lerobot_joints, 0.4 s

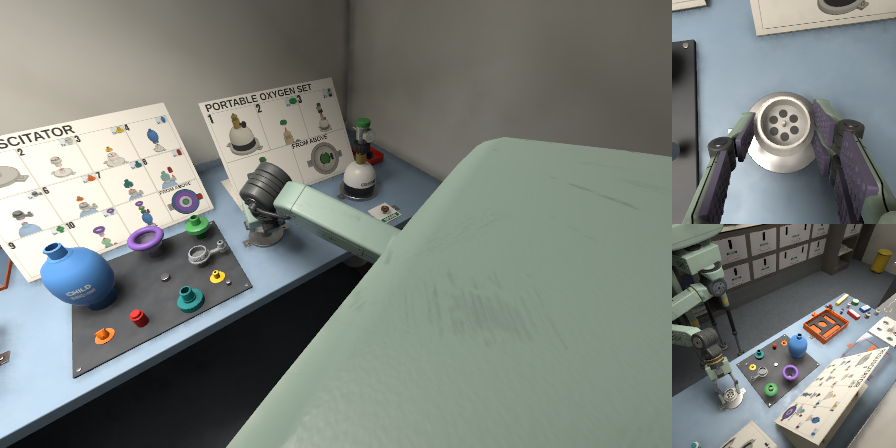R joints 103 83 -79 115 -115 75 40, 656 -398 39, 52 -29 -80, -49 -87 0, 52. Torso joints 583. Base. Camera 204 -69 513, 43 -61 -67, -82 -57 0
{"j1.pos": 103.4, "j2.pos": 82.8, "j3.pos": -78.9, "j4.pos": 114.9, "j5.pos": -115.2, "j6.pos": 74.8, "j7.pos": 40.0, "grip.pos": 43, "t1.pos": 582.6, "forward.pos": 0.0, "left.pos": 0.0, "turn_left.pos": 0.0}

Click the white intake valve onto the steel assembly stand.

{"j1.pos": 104.2, "j2.pos": 83.5, "j3.pos": -77.7, "j4.pos": 116.1, "j5.pos": -113.8, "j6.pos": 75.7, "j7.pos": 40.2, "grip.pos": 58, "t1.pos": 583.1, "forward.pos": -0.1, "left.pos": 0.1, "turn_left.pos": 0.0}
